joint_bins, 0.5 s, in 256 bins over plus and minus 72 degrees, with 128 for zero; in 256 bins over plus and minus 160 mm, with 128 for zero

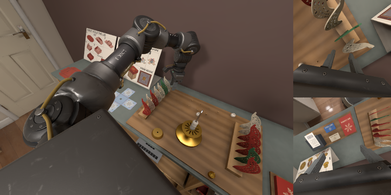R joints 133 -8 123 79 75 47 -155, 564 -386 348, 0 0 -100, 0 100 0, 110. L joints 103 26 -123 64 -77 23 87, 621 349 109, -8 6 -100, 63 77 0, 42. Torso joints 757. Base. Camera 106 58 593, 48 50 -72, 72 -69 0

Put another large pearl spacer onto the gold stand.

128 128 128 128 128 128 128 255 116 127 132 99 129 131 183 98 128 128 128 128
